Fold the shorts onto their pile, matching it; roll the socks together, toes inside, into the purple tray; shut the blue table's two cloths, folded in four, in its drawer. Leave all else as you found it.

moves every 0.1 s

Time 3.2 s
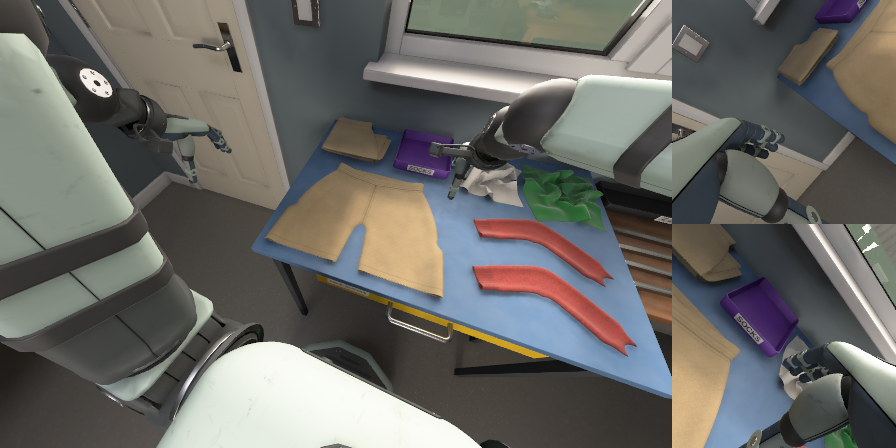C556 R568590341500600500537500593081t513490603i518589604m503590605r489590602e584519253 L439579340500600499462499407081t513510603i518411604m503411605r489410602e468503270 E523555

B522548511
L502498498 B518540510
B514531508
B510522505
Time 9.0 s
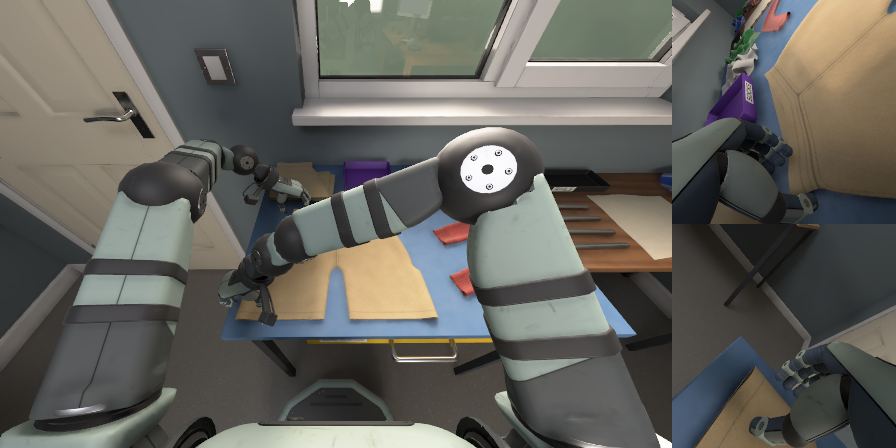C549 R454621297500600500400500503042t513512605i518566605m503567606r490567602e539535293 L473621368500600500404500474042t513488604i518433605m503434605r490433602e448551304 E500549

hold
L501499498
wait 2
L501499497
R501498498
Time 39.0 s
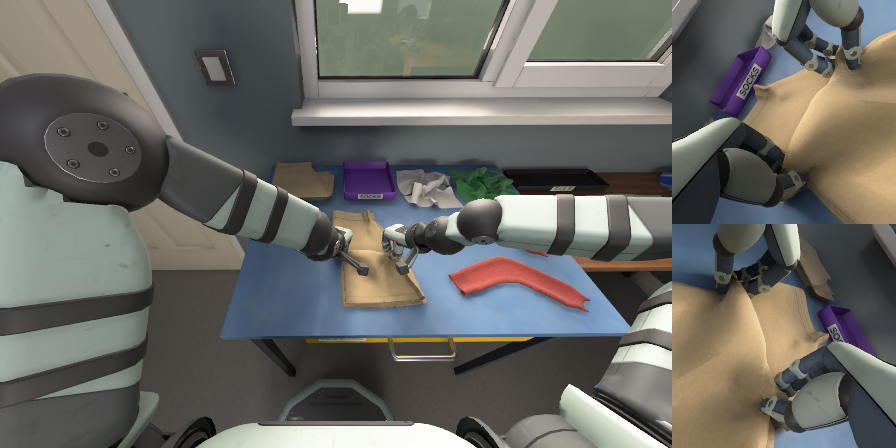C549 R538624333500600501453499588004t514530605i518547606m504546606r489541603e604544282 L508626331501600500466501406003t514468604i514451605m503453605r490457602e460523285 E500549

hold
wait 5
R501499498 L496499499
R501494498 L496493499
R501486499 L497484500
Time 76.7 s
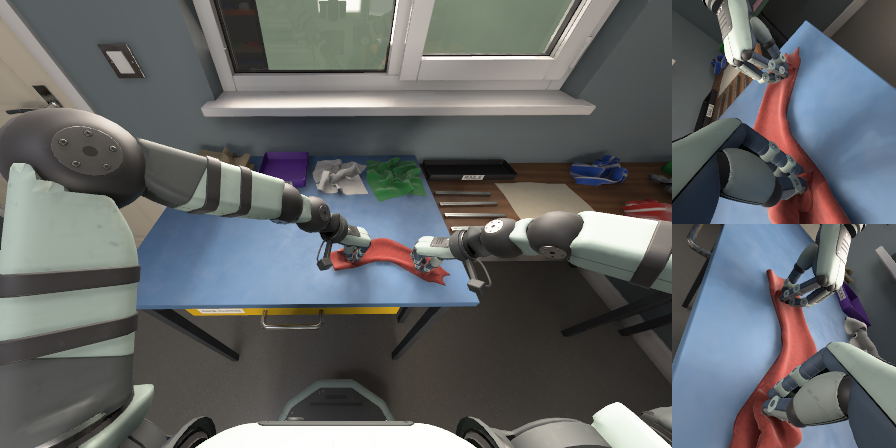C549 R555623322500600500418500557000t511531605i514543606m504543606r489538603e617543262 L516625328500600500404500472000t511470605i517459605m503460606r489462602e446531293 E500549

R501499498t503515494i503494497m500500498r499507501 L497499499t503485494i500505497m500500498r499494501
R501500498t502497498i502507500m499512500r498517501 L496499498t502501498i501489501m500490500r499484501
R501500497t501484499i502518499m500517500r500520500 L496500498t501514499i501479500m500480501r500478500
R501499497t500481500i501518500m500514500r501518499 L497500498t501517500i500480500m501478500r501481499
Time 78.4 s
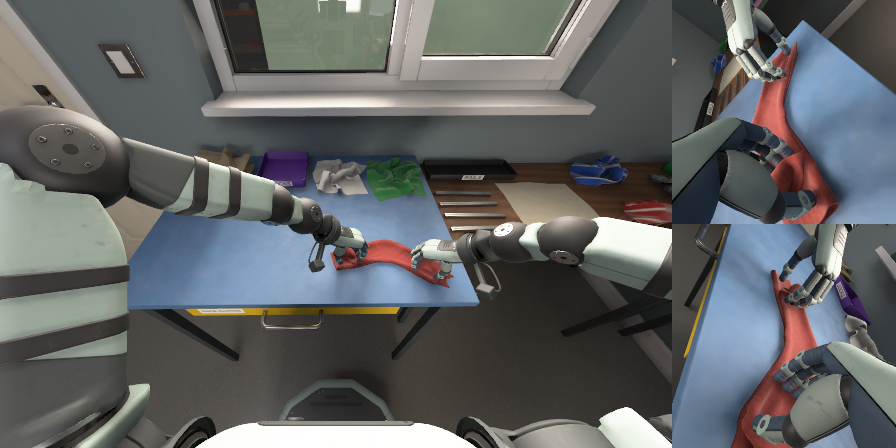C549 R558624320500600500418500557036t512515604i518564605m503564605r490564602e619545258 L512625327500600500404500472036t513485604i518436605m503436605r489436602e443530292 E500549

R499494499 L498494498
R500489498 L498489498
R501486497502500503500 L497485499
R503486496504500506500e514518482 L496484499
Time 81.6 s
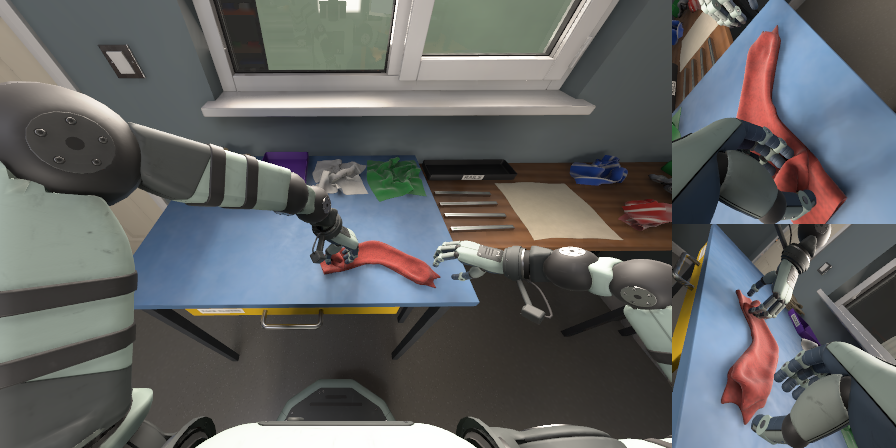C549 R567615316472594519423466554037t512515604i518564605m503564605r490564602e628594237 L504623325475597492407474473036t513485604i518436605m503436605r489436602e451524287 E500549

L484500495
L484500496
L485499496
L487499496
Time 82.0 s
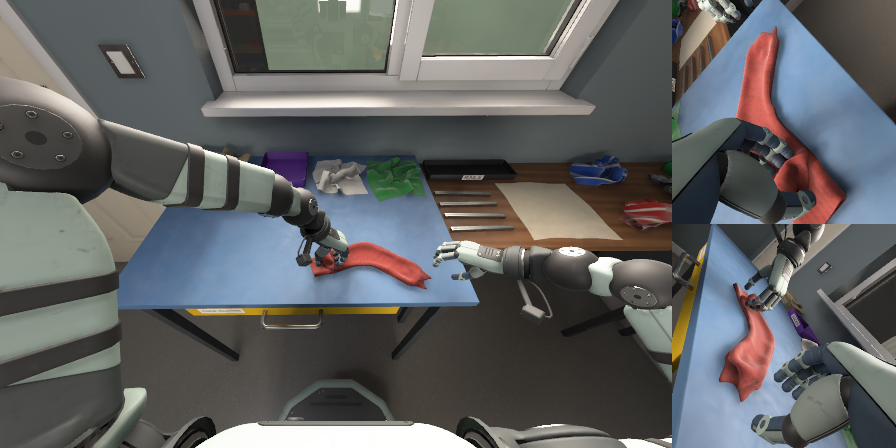C549 R567615316472594519423466554037t512515604i518564605m503564605r490564602e628594237 L498623324475597493407474473036t513485604i518436605m503436605r489436602e446523286 E500549

L487500496
L487499497501499499500
L487497497501499497500
L488494498501498495500
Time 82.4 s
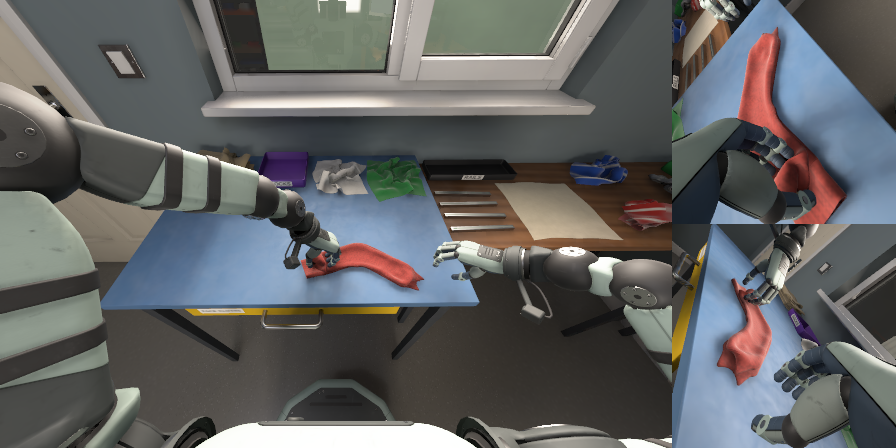C549 R567615316472594519423466554037t512515604i518564605m503564605r490564602e628594237 L493623323477597493407476472036t513485604i518436605m503436605r489436602e442522284 E500549

L488493498502498495500
L489490498502498495500
L490488497502498495500
L490486498502498494500
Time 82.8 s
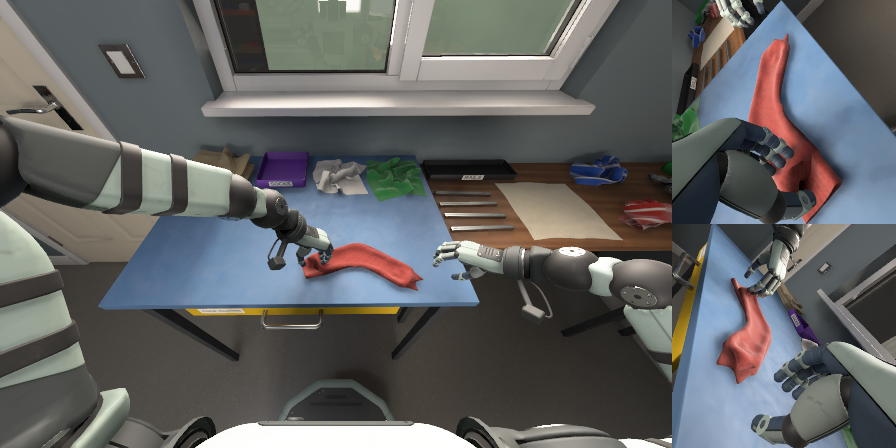C549 R567615316472594520423466554037t512515604i518564605m503564605r490564602e628594237 L489619322484599495407484469036t513485604i518436605m503436605r489436602e434521281 E500549

L490485498502498494500
L492486498501498496500
L494489499501498497500e487500494
L496493499
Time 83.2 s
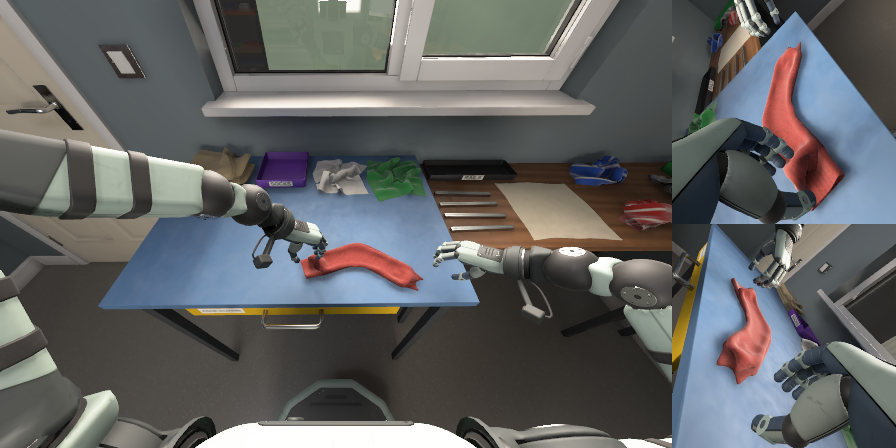C549 R567615316472594520423466554037t512515604i518564605m503564605r490564602e628594237 L486614322491600497407490465036t513485604i518436605m503436605r489436602e427520277 E500549

L498497499500500499500
hold
hold
R486501498498500496500e505475505
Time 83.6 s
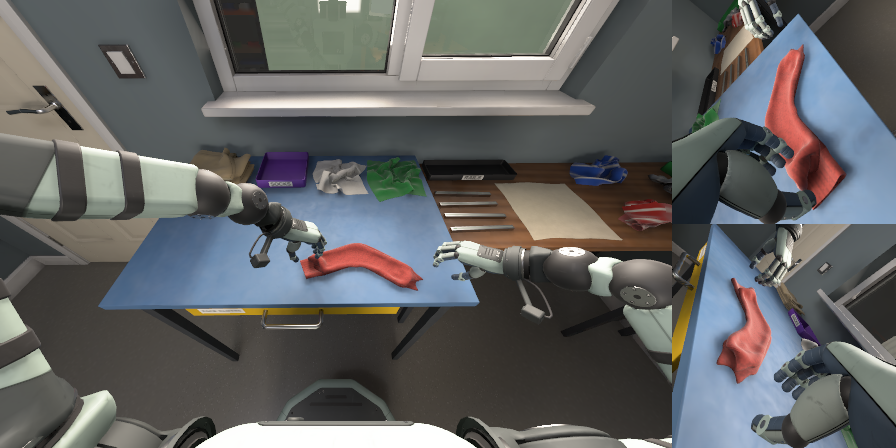C549 R567616316472594519423466554037t512515604i518564605m503564605r490564602e628594237 L486614322492600497407491465036t513485604i518436605m503436605r489436602e426520276 E500549

R474504496495500492500e508446513
R467505495493499491500e504429522
R466505495494499491500e496432529
R466505495494499491500e487438536
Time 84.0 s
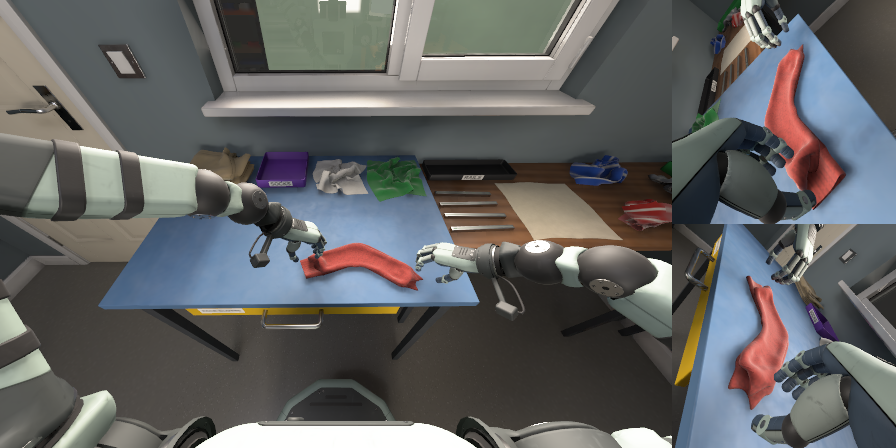C549 R556618315484598511419480555037t512515604i518564605m503564605r490564602e629569245 L486613322492600497407491465036t513485604i518436605m503436605r489436602e426520276 E500549

R468505496494499492500
R479503497496500495500
hold
hold
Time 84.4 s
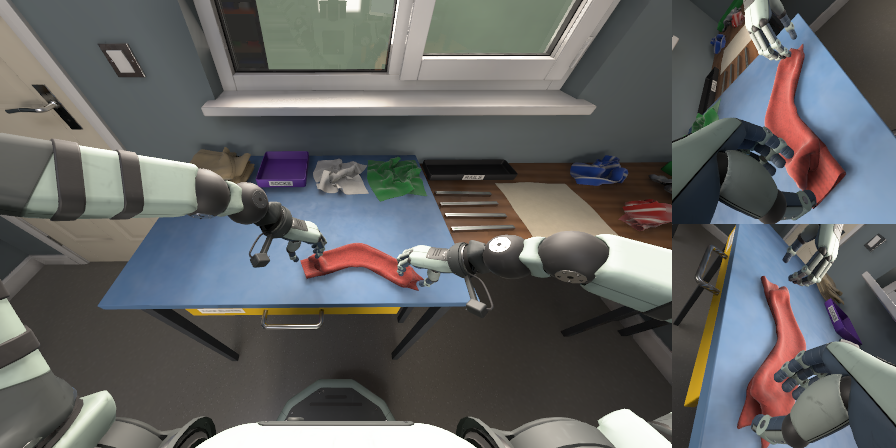C549 R547619313492600505417490556037t512515604i518564605m503564605r490564602e624554255 L486613322492600497407491465036t513485604i518436605m503436605r489436602e426520276 E500549

hold
hold
hold
R499504503500500499500t500497500i500502500m500503500r500503500
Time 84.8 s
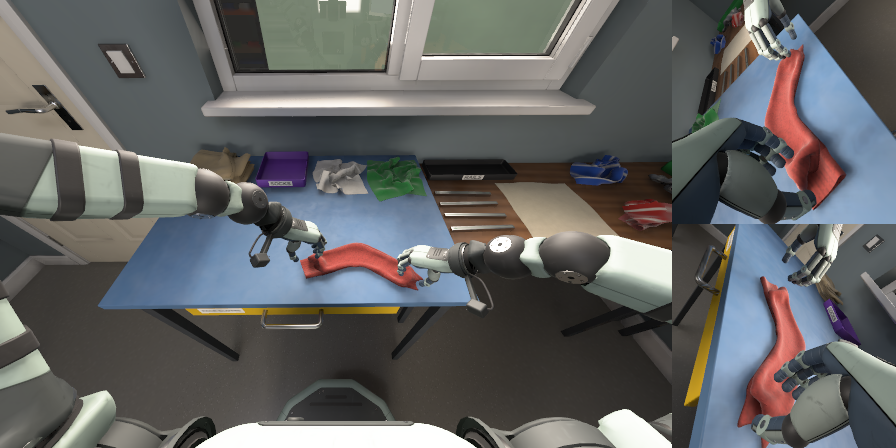C549 R547619313491599505418490556037t512515604i518564605m503564605r490564602e624554255 L486613322492600497407491465036t513485604i518436605m503436605r489436602e426520276 E500549

R499509505499500497500
R499511507498499496500
R499510507499499497500
R499506504
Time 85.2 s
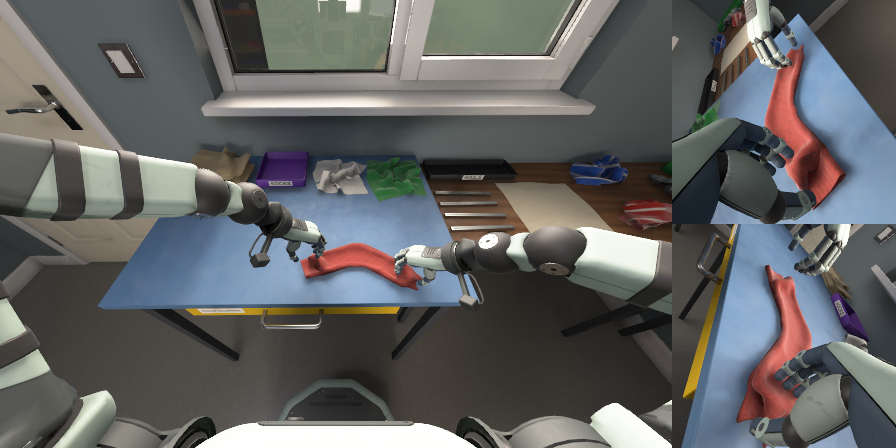C549 R547623316495600503417494555041t512512604i518566605m503567605r490567602e621551261 L486613322492600497407491465036t513485604i518436605m503436605r489436602e426520276 E500549

R499502500500500499500
hold
hold
hold
R500500500
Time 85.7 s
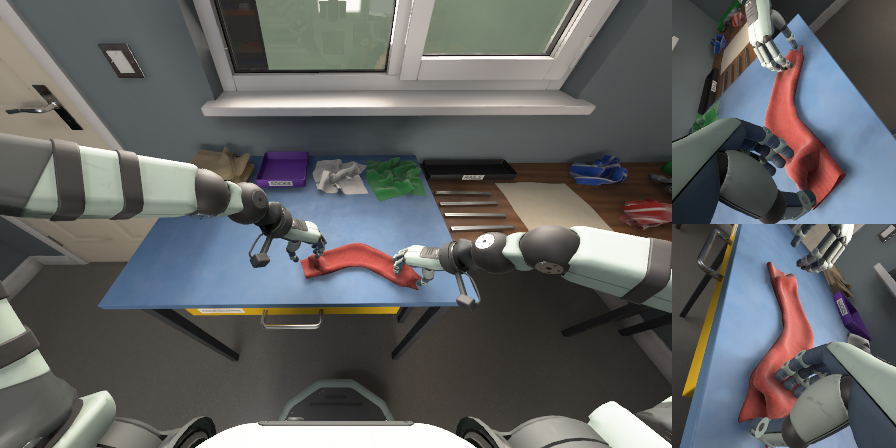C549 R547624316496600503417495555042t512512604i518566605m503567605r490567602e620551262 L486613322492600497407491465036t513485604i518436605m503436605r489436602e426520276 E500549

R500502499
R499502499
R499502499
R499503499i500501500
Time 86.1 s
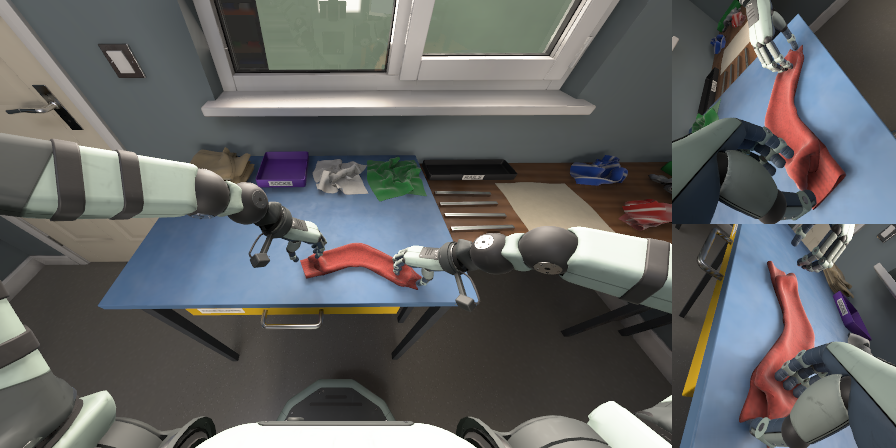C549 R547625317496600504417495555041t512512604i518566605m503566605r490567602e620551262 L486613322492600497407491465036t513485604i518436605m503436605r489436602e426520276 E500549

hold
R500502499
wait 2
Ri499502500
hold
Rm500501501
hold
Ri500501500
Rt501501500
Rm500502500
Rt500502500i501499500m500499500r500498500
R499502499t500505500i501495500m500495500r500495500
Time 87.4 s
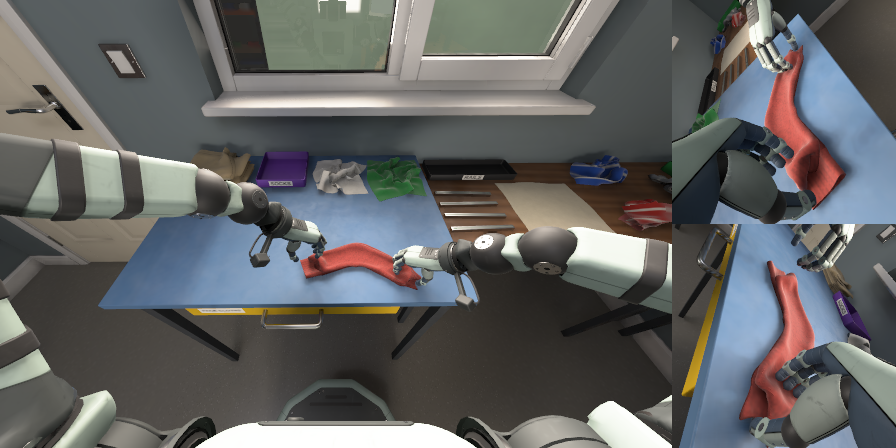C549 R547625317496600504417494555041t513512604i518566605m503566605r490566602e621551262 L486613322492600497407491465036t513485604i518436605m503436605r489436602e426520276 E500549

R498502500
R498502500t500505500i500495500r500495500
Rt500504500i500495500m500496500r500495500
R499502499t500504500m500496500r500495500
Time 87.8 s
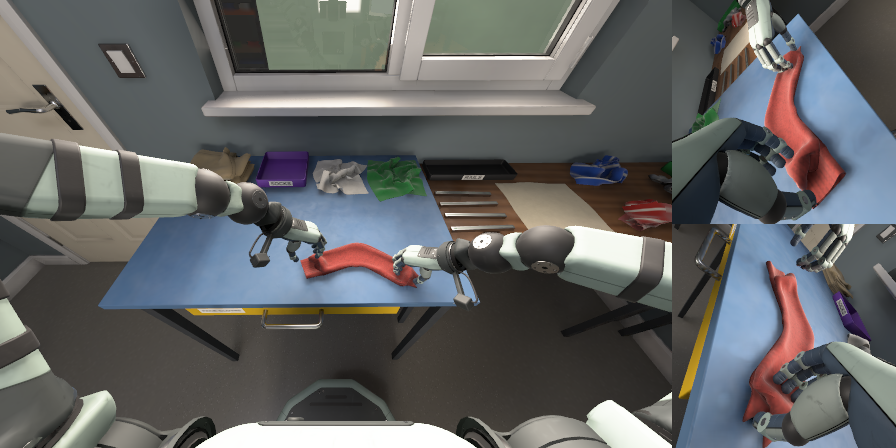C549 R546625317496600504417494555030t513518604i518561605m503561605r490559602e620551263 L486613322492600497407491465036t513485604i518436605m503436605r489436602e426520276 E500549

R498502500t500504500i500495500m500496500r500495500
Rt500504500i500496500m500496500r500495500
R499502500t500504500i500496500m500496500r500495500
R499503499t500504500i500495500m500496501r500495500
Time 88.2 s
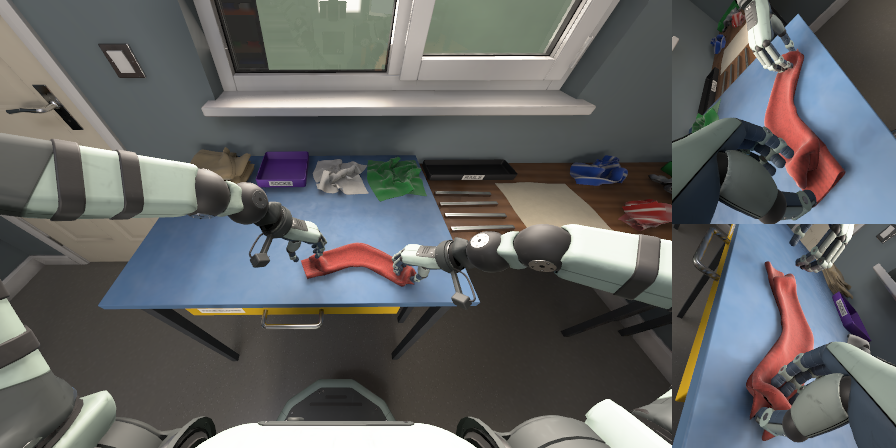C549 R545625318495600504417494555021t513522605i518556605m504556605r490553602e620550264 L486613322492600497407491465036t513485604i518436605m503436605r489436602e426520276 E500549

R498503499t500504500m500496501r500495500
R499502499t500504500i500495500m500496500r500495500
R499503500t500505500i500495500m500495500r500495500
R499503500t500505500i500495500m500495500r500495500
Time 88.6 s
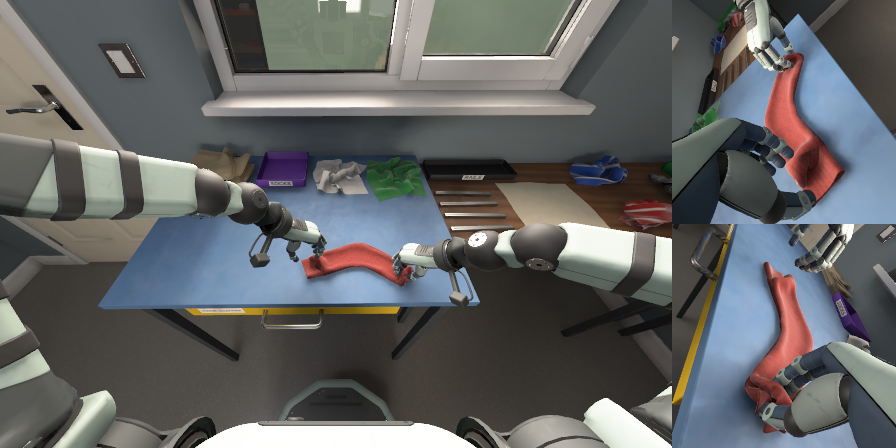C549 R545625318495600504417494555013t513526605i518552605m504551605r490548602e619550265 L486613322492600497407491465036t513485604i518436605m503436605r489436602e426520276 E500549

R499503499t500505500i500495500m500496500r500495500
R499503499t499505500i500495500m500496500r500495500
R499503499t499506500i500495500m500496501r500495500
Rt500506500i500494500m500496501r500495500
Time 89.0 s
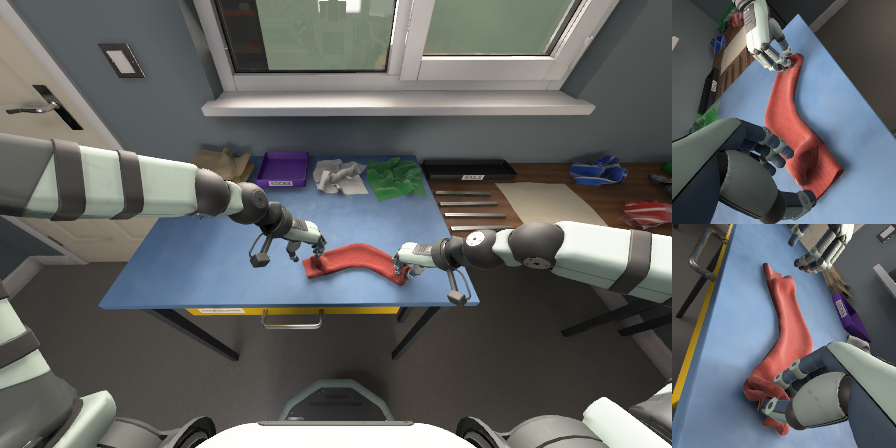C549 R544624319496600504417494555003t513530606i518546606m504546606r490541602e618549266 L486613322492600497407491465036t513485604i518436605m503436605r489436602e426520276 E500549

Rt500508499i500494499m500495500
R501503498t500507499i500493498m500494499
Rt500504498i500497499m500496499
Rt501514496i499493498
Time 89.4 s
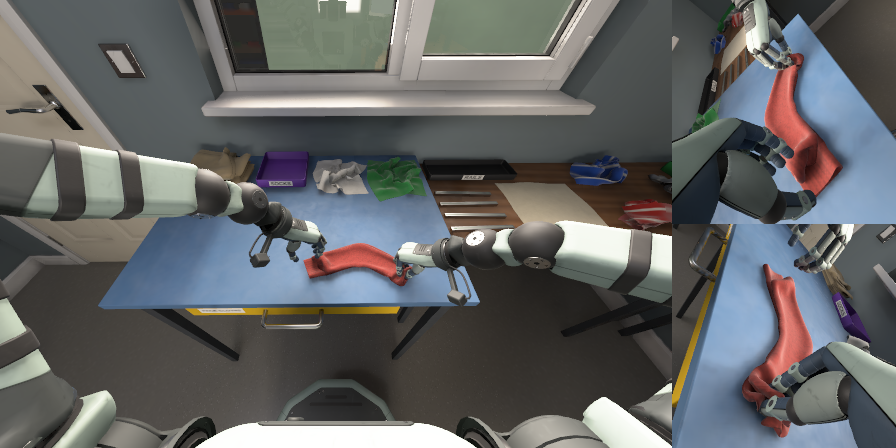C549 R544624319496600504417494555001t513530606i518544606m503543606r490538602e618549266 L486613322492600497407491465036t513485604i518436605m503436605r489436602e426520276 E500549

Rt501522492i498489496m500496497
R500502498t502528489i498486494m501494496
hold
R500502499
L500500500
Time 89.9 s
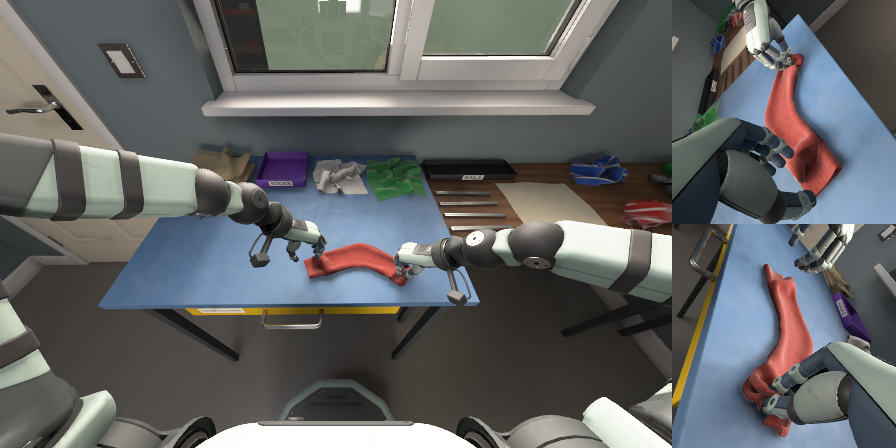C549 R544624319496600504417494555000t512532606i517544606m504543605r490538602e618549266 L486613322492600497407491465036t513485604i518436605m503436605r489436602e426520276 E500549

L504500501500500501500
L509500501499501502500
L513502502499502503500
L516504504499503504500
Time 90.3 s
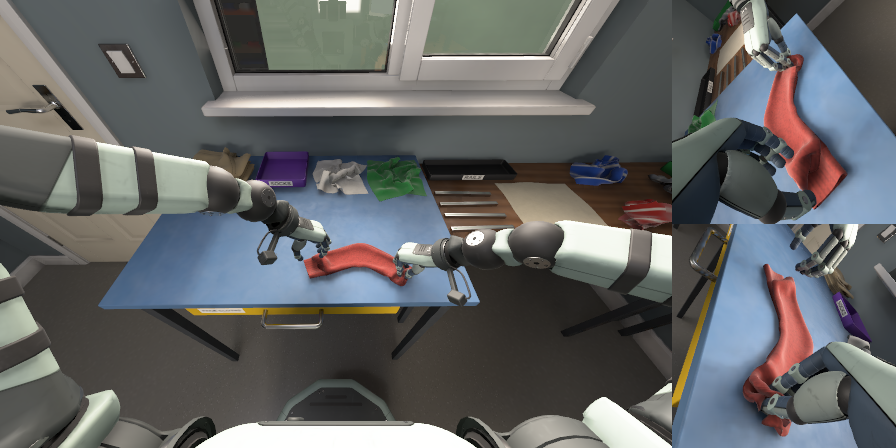C549 R544624319496600504417495555000t512532606i517544606m504543605r490538602e618549266 L488613323490599496406489466036t513485604i518436605m503436605r489436602e430520278 E500549

L516505504499503504500
L515505503499503504500
L511507501499502504500
L508508501499502504500
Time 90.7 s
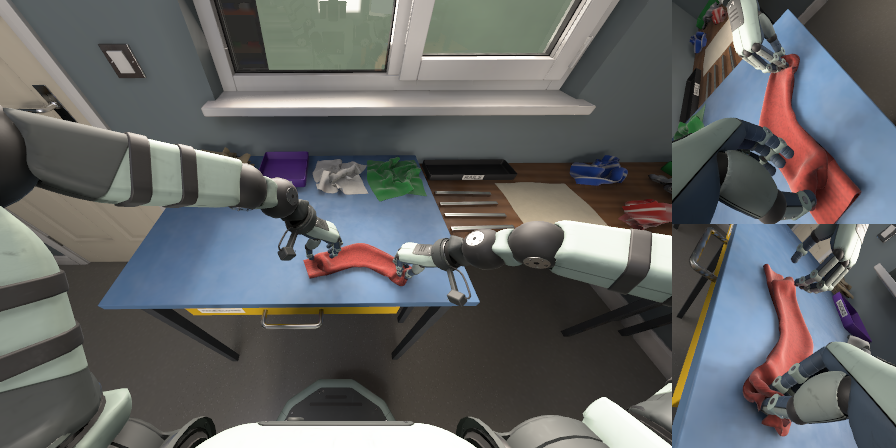C549 R544624319496600504417494555000t512532606i517544606m504543605r490538602e618549266 L495616324483598495406482471036t513485604i518436605m503436605r489436602e439520282 E500549

L505511500499502504500
L503514500499501504500
L501513500499500504500
L499511499499500503500
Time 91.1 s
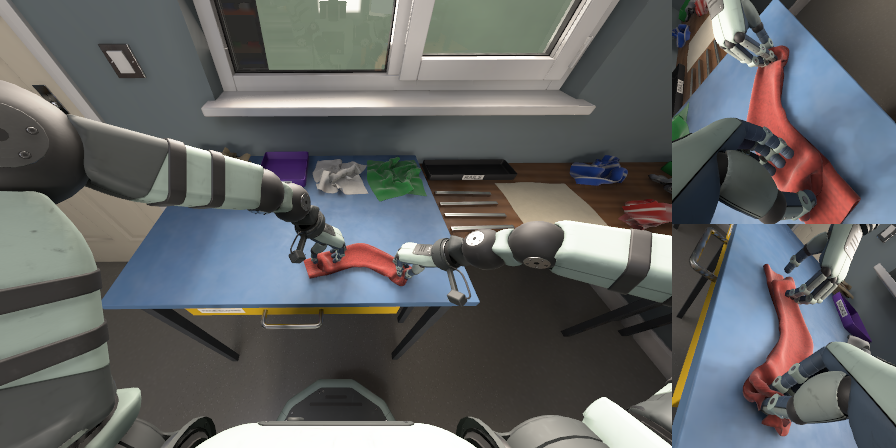C549 R544624319496600504417494555000t513532606i518544606m504543605r490538602e618549266 L496621324477597493407476473036t513485604i518436605m503436605r489436602e444522285 E500549

L494506498
L488502497
L484500496500500500500
L482500495
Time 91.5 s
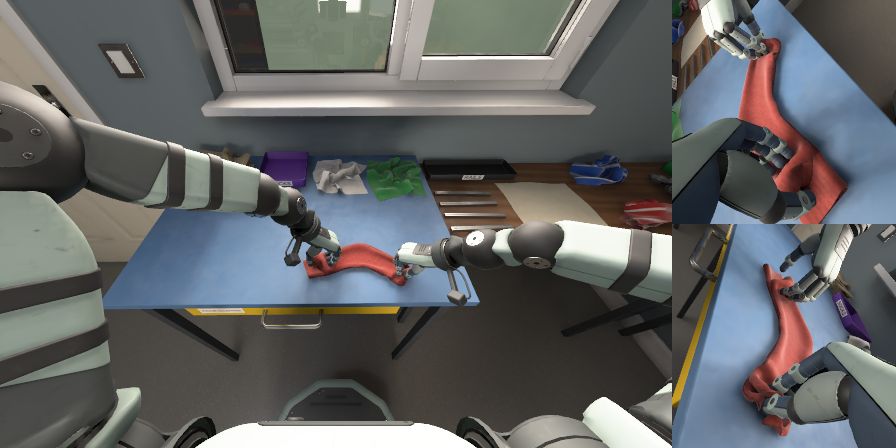C549 R544624319496600504417494555000t513532606i518544606m504543605r490538602e618549266 L493623324475597493407474473036t513485604i518436605m503436605r489436602e443522285 E500549

L482500495
L483500494
L484499494i500501500
L484500494m500501500
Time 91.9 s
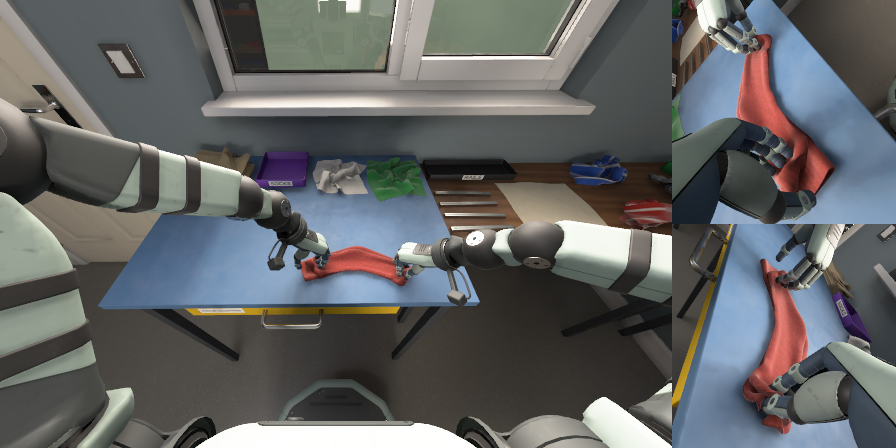C549 R544624319496600504417494555000t513532606i518544606m504543605r490538602e618549266 L486623321475597493407474473037t513485604i518435605m503436605r489436602e438521282 E500549

L484500495
L484500495i500502500
L485500496
L486500497
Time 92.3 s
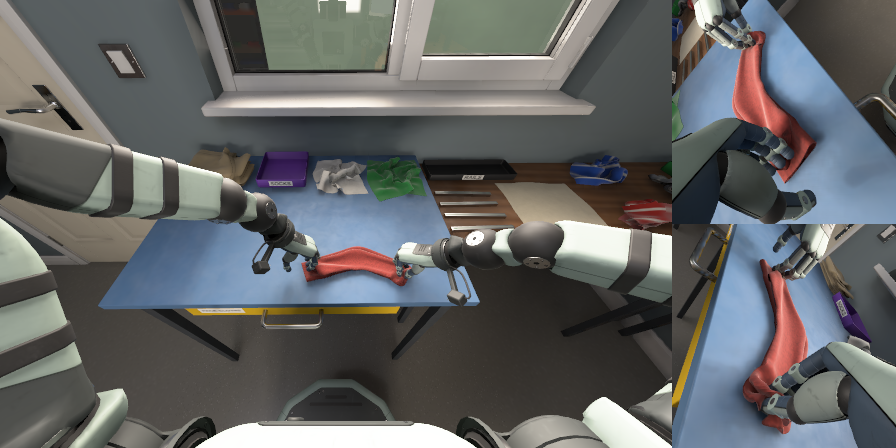C549 R544624319496600504417494555000t513532606i518544606m504543605r490538602e618549266 L480623320475597493407474473036t513485604i518437605m503436605r489436602e434520280 E500549

L486499498501498498500i500499500
L486497499502497495500i500499500
L486495500502496494500
L486494501502496494500
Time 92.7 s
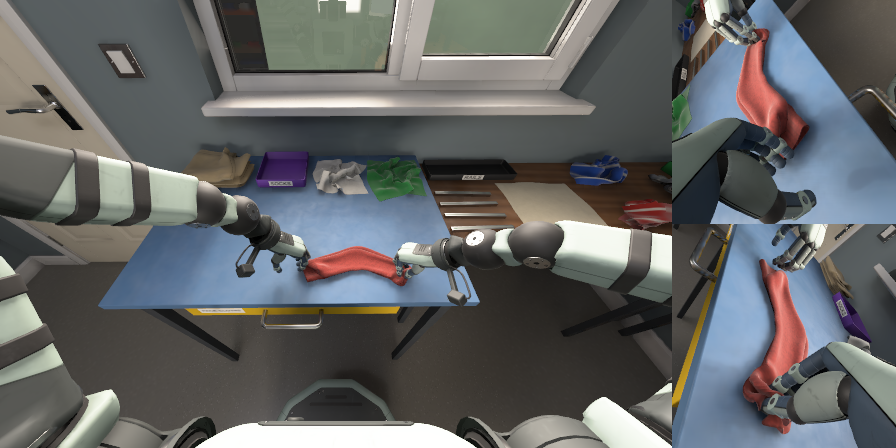C549 R544624319496600504417494555000t513532606i517544606m504543605r490538602e618549266 L474622320481598494407480469036t513485604i518436605m503437605r489436602e427520277 E500549

L487492500503496494500
L488490500503496494500
L488488501502496494500
L488488502502496494500
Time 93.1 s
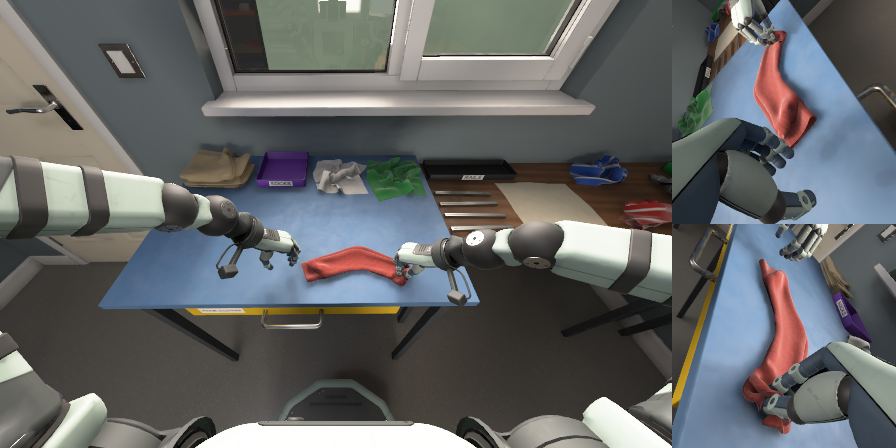C549 R544624319496600504417494555000t512532606i517544606m504543605r490538602e618549266 L469618320490599497408489463036t513485604i518436605m503437605r489436602e418521272 E500549

L488487503502497494500
L489486503502497494500
L491488503502497495500
L493492502502497496500
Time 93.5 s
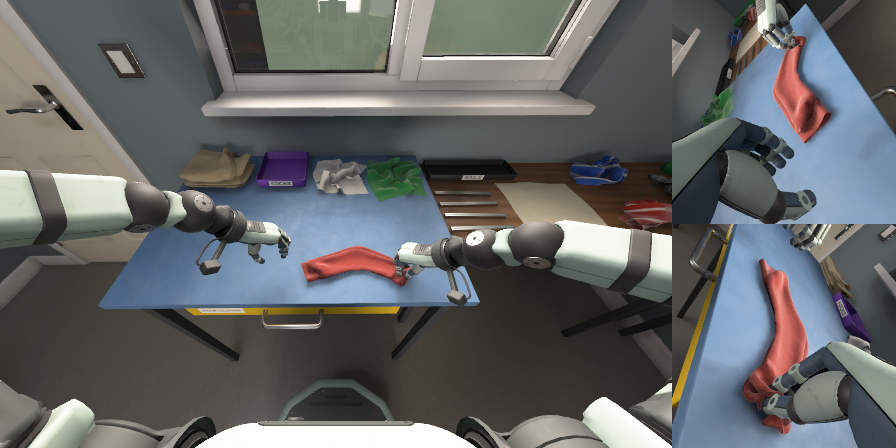C549 R544624319496600504417495555000t512532606i517544606m504543605r490538602e618549266 L465613322498600499409498459036t513485604i518436605m503437605r489436602e411522266 E500549

L496495501
L499498500
hold
hold
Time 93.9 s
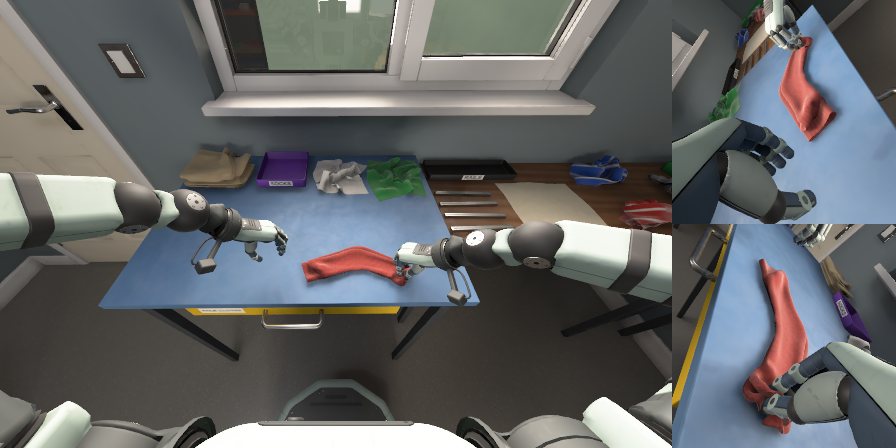C549 R544624319496600504417495555000t512532606i517544606m504543605r490538602e618549266 L465612322500600500410500457036t513485604i518436605m503437605r489436602e409522265 E500549

hold
hold
hold
hold
L500500500
hold
hold
L500500499
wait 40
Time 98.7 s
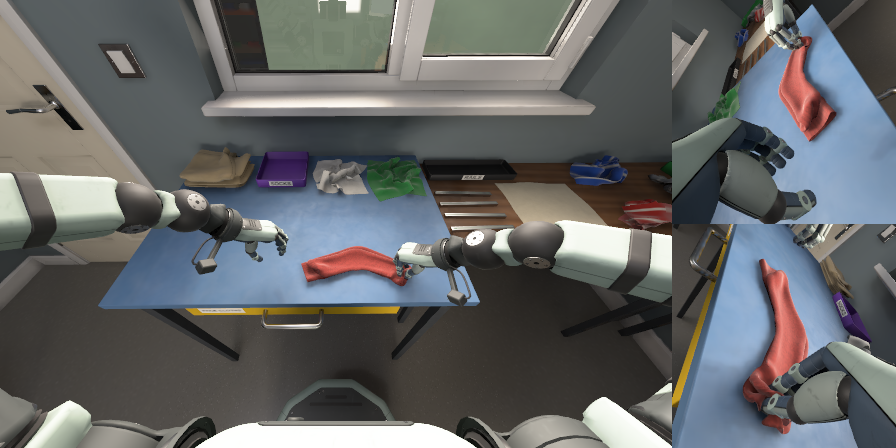C549 R544624319496600504417495555000t512532606i517544606m504543605r490538602e618549266 L465612322500600500410500457036t513485604i518436605m503437605r489436602e410522265 E500549

R500498500498500497500
R499497500496500494500
R498494501494499491500
R496490501492499489500
